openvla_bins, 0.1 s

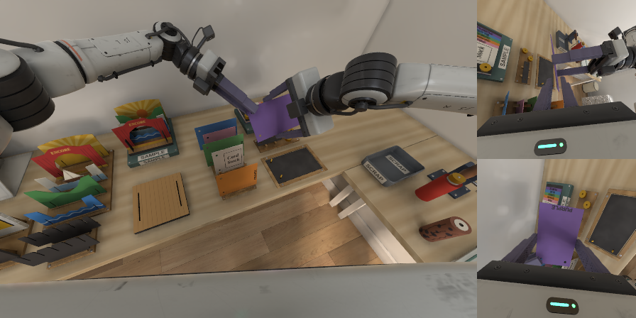R 105 -121 499, -32 -3 95, 36 92 15, 100. L 34 -139 483, 80 53 29, 32 3 -95, 22. Base. Head -2 54. Camera 503, 0 -59 -81

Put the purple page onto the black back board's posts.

129 130 129 126 129 129 191 125 127 127 128 128 128 44 128 128 128 128 128
